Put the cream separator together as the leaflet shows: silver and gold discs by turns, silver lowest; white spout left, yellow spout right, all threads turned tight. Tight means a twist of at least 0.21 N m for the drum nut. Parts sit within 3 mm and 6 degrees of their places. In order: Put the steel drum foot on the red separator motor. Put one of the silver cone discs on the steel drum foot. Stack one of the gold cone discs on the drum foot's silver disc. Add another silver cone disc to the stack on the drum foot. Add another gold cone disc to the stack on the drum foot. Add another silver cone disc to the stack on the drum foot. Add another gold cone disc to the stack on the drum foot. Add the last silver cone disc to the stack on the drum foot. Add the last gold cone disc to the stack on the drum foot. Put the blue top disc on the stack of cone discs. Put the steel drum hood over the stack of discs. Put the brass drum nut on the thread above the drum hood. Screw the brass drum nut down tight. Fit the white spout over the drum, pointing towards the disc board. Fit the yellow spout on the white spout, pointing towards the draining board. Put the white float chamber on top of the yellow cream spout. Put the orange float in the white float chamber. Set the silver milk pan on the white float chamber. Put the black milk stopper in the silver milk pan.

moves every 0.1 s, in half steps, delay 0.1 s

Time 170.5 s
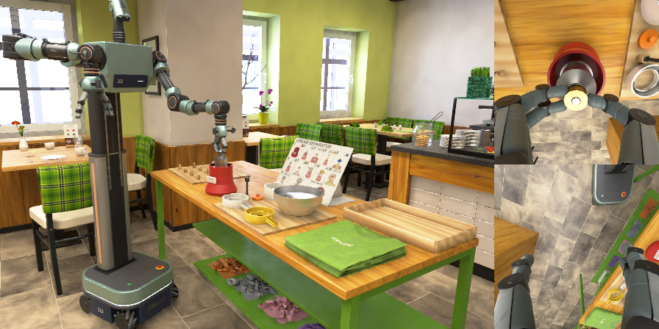C512 R345530634499600500553500585126t500425646i512574647m488574647e266465646 L466587725500600500519500402024t500521629i512480630m488480630e404526776

L499496504498606500500t500482490i500513493m500514493
L499496504498608500500t500483491i500513494
L499496504498606499500m500513494
L499498504498608499500t500484491i500512494
L499498504500608500500t500485492
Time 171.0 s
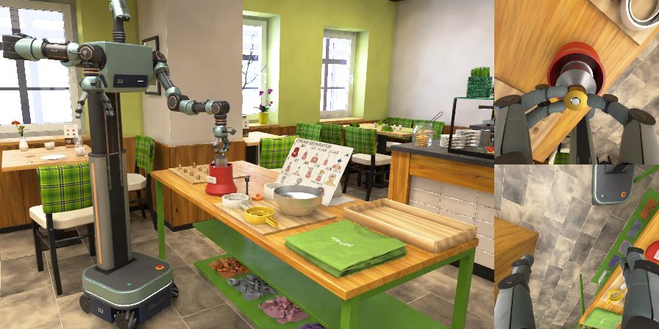C512 R345530634500600500553500585126t500425646i512574647m488574647e266465646 L466587725500600500437500422024t500521629i512480631m488480630e404526776

L499498504500606500500m500512494
L499498504498606500500i500511494
L499498504498608500500t500486493i500511495
L499498504500608500500
L499498504500606500500
